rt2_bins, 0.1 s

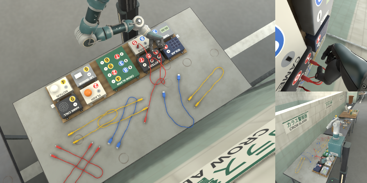R 304 -5 76, 86 -27 -43, 26 96 -8, 11, tips 17 29 106, 18 66 108, 7 44 74, -10 39 64, -21 39 59. Base. Camera 692 -397 1187, -20 12 -97, 51 86 0

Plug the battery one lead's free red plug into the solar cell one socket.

0 130 122 137 128 131 148 225 128 128 128 128 128 128 128 128 128 128 128 128 128 128 128 128 128 128
